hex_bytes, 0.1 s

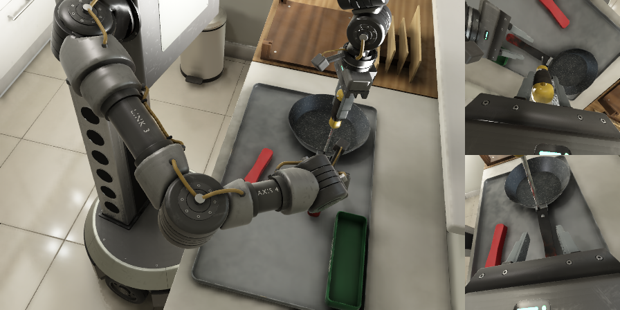R 261 852 687, 20 66 73, 97 0 -26, 54. L 284 708 758, -3 100 -3, -6 2 100, 33. Base. Camera 941, 5 76 65, 100 -6 0

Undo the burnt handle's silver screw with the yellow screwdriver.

7ED8068018097FC8048197F77FB7FC7FC7E8825CA9800800800
